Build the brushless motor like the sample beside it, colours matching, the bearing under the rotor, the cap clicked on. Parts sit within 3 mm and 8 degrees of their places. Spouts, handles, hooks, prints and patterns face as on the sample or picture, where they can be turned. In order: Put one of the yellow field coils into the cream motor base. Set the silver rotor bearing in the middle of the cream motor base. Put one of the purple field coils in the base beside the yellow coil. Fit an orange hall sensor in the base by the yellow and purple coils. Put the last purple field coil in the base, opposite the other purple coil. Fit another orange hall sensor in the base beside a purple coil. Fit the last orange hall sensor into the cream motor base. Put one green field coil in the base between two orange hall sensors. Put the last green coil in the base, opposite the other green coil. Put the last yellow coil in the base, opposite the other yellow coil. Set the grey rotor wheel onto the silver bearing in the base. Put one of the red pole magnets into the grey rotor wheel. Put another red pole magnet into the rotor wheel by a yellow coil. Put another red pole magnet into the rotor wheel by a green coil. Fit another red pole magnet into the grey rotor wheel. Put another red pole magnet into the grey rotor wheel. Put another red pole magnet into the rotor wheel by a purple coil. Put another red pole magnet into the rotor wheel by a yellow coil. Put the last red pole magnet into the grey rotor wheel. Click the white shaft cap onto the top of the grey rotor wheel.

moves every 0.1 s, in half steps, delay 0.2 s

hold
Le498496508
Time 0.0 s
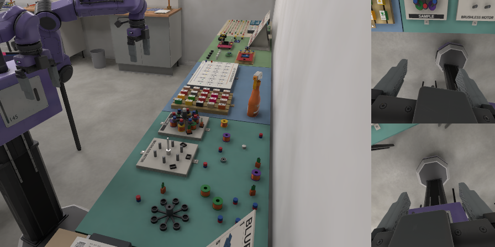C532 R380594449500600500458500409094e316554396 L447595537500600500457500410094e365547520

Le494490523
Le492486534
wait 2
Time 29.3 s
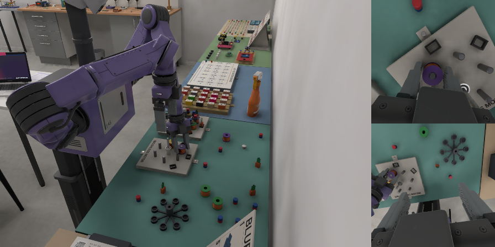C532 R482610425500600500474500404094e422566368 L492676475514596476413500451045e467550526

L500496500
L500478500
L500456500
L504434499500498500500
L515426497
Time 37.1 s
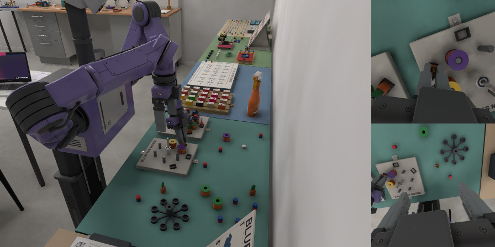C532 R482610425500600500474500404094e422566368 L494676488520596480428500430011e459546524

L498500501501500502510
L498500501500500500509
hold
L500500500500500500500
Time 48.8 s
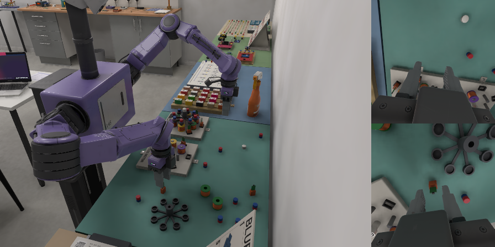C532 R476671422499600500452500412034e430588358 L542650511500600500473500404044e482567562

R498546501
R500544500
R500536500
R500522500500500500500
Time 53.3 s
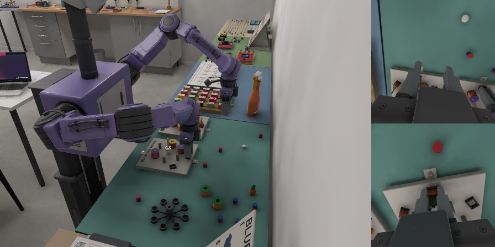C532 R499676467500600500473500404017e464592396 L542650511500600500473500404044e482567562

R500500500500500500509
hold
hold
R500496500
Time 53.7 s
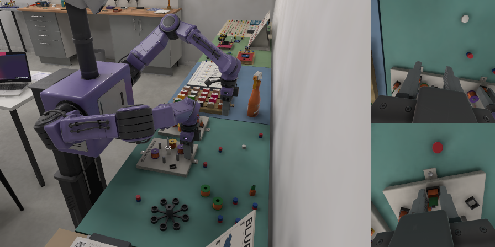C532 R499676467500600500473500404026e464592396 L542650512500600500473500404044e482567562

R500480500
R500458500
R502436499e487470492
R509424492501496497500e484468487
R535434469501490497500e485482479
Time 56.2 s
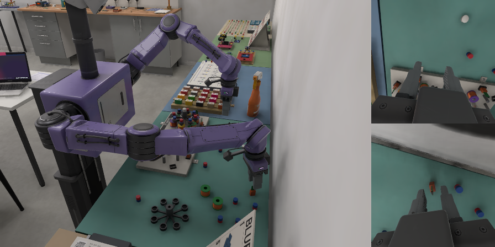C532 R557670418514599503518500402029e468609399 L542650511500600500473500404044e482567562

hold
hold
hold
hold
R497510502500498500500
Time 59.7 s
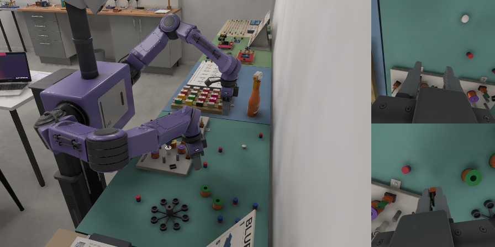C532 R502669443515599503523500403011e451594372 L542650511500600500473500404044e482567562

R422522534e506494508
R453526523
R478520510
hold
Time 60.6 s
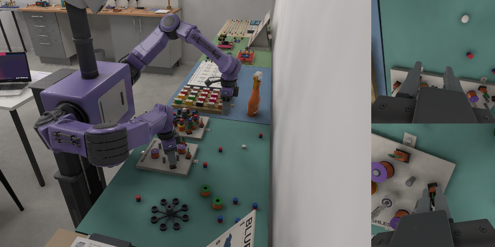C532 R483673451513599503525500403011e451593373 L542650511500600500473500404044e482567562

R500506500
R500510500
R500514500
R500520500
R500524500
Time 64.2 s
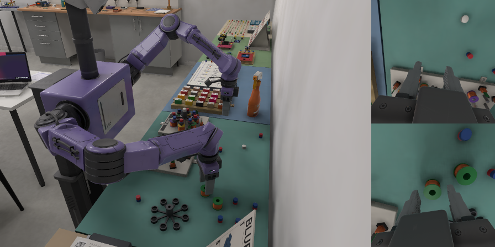C532 R515675420500600500525500403052e450602369 L542650512500600500473500404044e482567562

R498512501
R497524502
R495534503
R497534502
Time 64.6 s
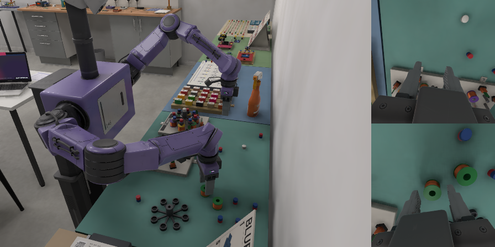C532 R515676420500600500525500403052e450602369 L542650511500600500473500404044e482567562

R498524501
hold
hold
hold
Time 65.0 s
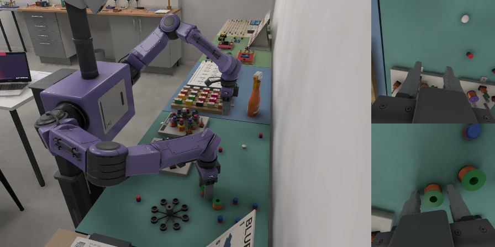C532 R514681420500600500525500403052e451604369 L542650511500600500473500404044e482567562

R500500500500500500471
hold
hold
hold
R500498500
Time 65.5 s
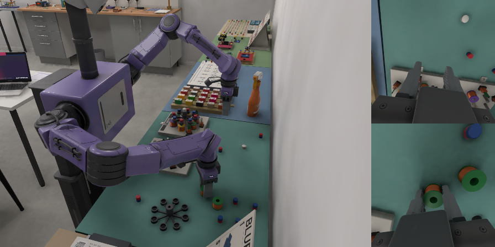C532 R514681420500600500525500403034e451604369 L542650511500600500473500404044e482567562

R499488503
R496476508500498500500
R484460526500494500500e498484501
R471452549500490500500e502478506
R454450575500486500500e507474514
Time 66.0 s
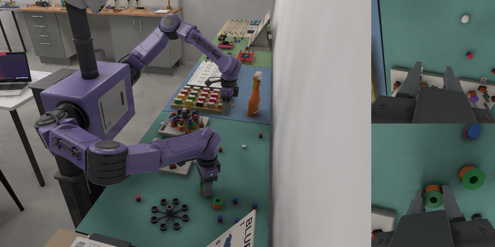C532 R513678421500600500526500403034e451602369 L542650511500600500473500404044e482567562

R444456592500484500500e513470523
R438462601500482500500e519470531
R436468605500482500500e523472537
R434470606500482500500e525470544
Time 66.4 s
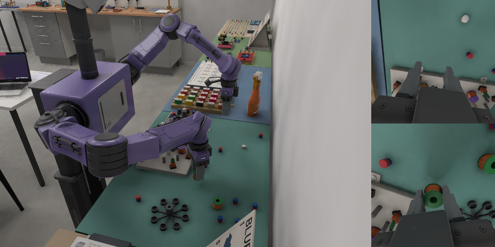C532 R506671434500600500533500406034e451599371 L542650511500600500473500404044e482567562

R436474605501484502500e527472550
R439482598501484502500e528480551
R446494588501486502500
R461508563500490500500
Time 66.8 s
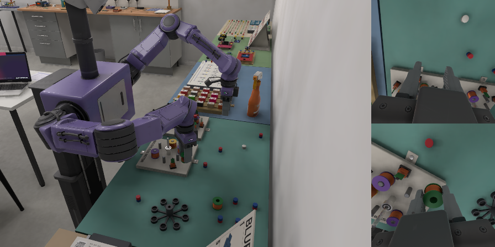C532 R495666452500600500543500410034e455593378 L542650511500600500473500404044e482567562

R476518539500492500500
R490516517
hold
hold
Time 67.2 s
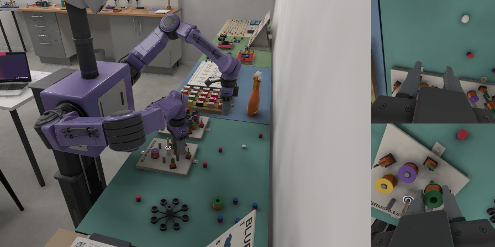C532 R488667462500600500549500413034e460592386 L542650512500600500473500404044e482567562

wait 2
R500502500
R500506500
R499510498
R500512500
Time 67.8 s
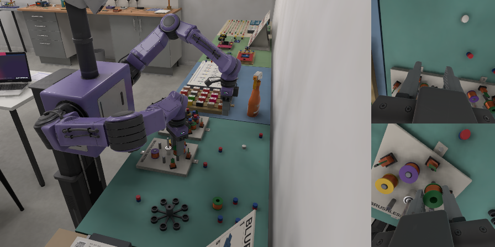C532 R488668463500600500549500413034e460592387 L542650512500600500473500404044e482567562

R500518500
R500524500
R499530498e505524497
R499532498e505524497
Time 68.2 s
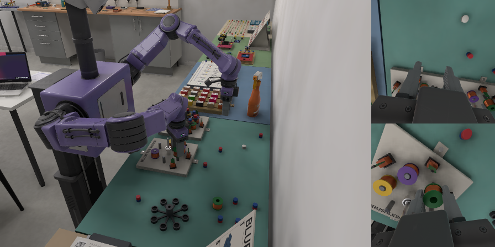C532 R488671463500600500549500413034e461594387 L542650511500600500473500404044e482567562

R500532500
R500528500
R500518500
hold
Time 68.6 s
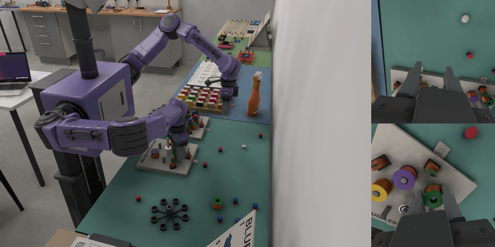C532 R488676463500600500549500413034e462597387 L542650511500600500473500404044e482567562

R500506500
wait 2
R500504500
R500500500500500500510
hold
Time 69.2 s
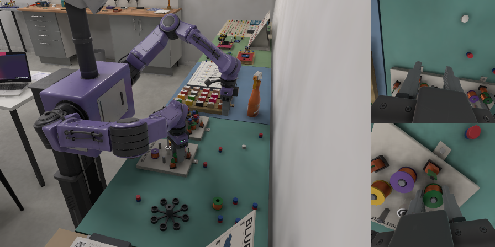C532 R488677463500600500549500413034e462598387 L542650511500600500473500404044e482567562

hold
hold
R500496500
R500478500
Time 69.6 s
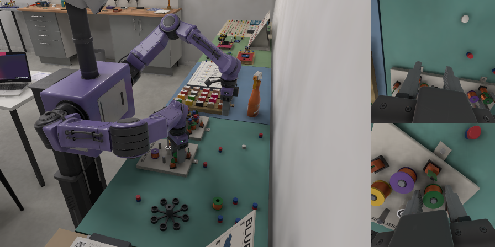C532 R488677463500600500549500413044e462598387 L542650512500600500473500404044e482567562

R500456500
R504434495500502500500e486466490
R509426484500506500500e481466484
R526440453500514500500e473476468
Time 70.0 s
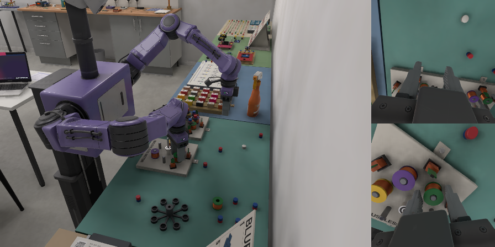C532 R488673463500600500549500413044e460594386 L542650511500600500473500404044e482567562

R546464422500522500500e468490454
R562490399500526500500e468504449
R568504390500526500507e469514448
R568514388500526500500e471516454
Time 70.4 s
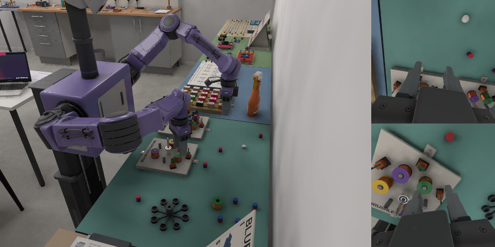C532 R492663456500600500543500410044e457591382 L542650512500600500473500404044e482567562

R567516389500528500500e476520461
R567516389498528501500e480524468
R567516389498528501500
R568518388499526498500
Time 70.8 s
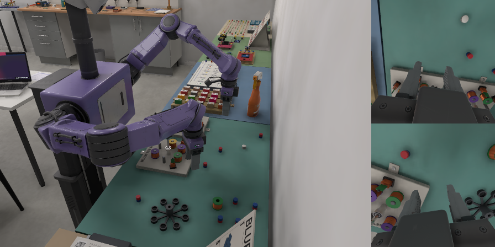C532 R506665435500600501526501403051e451595372 L542650511500600500473500404044e482567562

R568520390499526498500
R562526399499524498500
R554532412499524498500e501528494
R537536438500518500500
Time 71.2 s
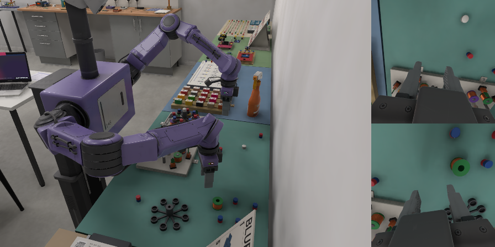C532 R518668416500600501510501400051e449598369 L542650511500600500473500404044e482567562

R523532463499512498500
R509522484
hold
R500502500500502500500
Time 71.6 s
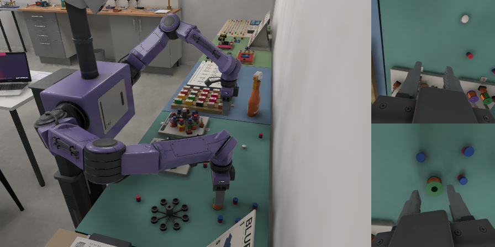C532 R524674405500600500500500400051e450602369 L542650511500600500473500404044e482567562

hold
hold
R499512503
R498524504
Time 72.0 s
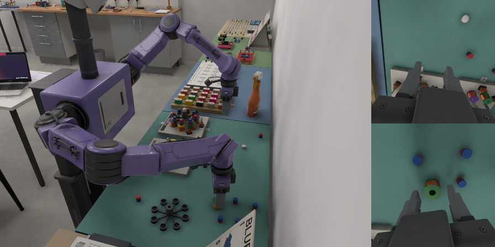C532 R524675405500600500499500400051e450602369 L542650512500600500473500404044e482567562

R496534505
R497534502
R498524501
hold
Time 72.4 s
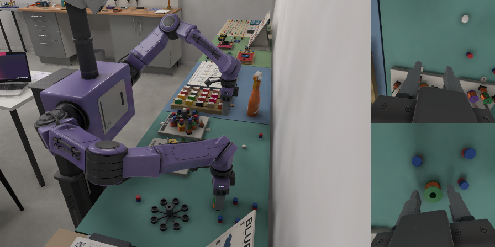C532 R524679405500600500499500400051e451604369 L542650511500600500473500404044e482567562

R500504500
hold
R500500500500500500471
hold
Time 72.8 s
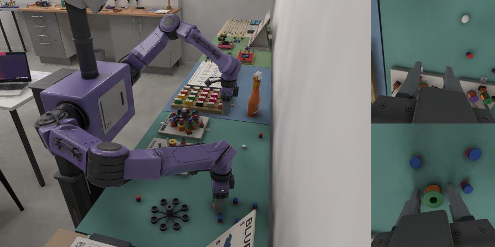C532 R524681405500600500499500400051e451605369 L542650511500600500473500404044e482567562

hold
hold
R498492501
R498480504
R489464515500502500500e495486496
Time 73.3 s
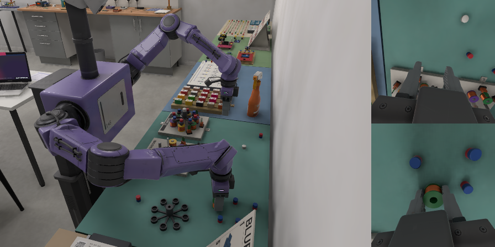C532 R524681405500600500499500400034e451605370 L542650511500600500473500404044e482567562

R473452538500504500500e492476496
R455444562500506500500e491468497
R441446584500508500500
R432452595500508500500
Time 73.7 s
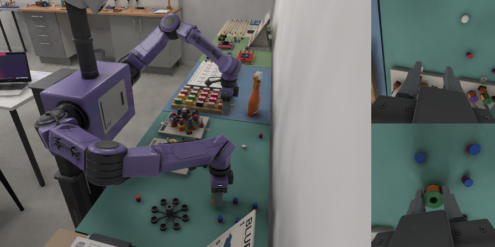C532 R522676408500600500498500400034e450602369 L542650511500600500473500404044e482567562

R426456601500508500500
R425460602501508502500e504458519
R426460604501508502500e508460526
R426462604501508502500e513460533
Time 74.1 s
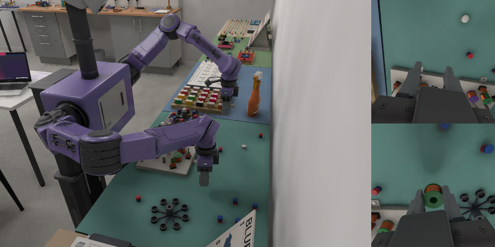C532 R510667425501600500492500400034e449592371 L542650512500600500473500404044e482567562

R426460604501508502500e513454540
R426460604501508502500e514454546
R426460604500508500500e515452553
R426462604500510500500e515452557
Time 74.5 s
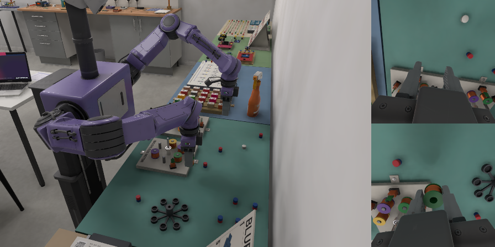C532 R497660443500600500487500401034e451585377 L542650511500600500473500404044e482567562

R426462604500510500500e512450564
R426462604501508502500e511454570
R426466604501508502500e510456575
R428488600501508502500e513466579
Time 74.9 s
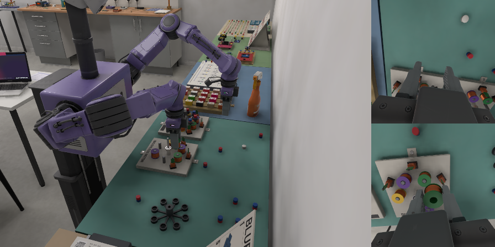C532 R484653461501600500482500402034e453576388 L542650511500600500473500404044e482567562

R432522592501508502500e521482580
R446558573501508502500e528504573
R466582550502508499500e531522559
R482584527502506499500e527530540
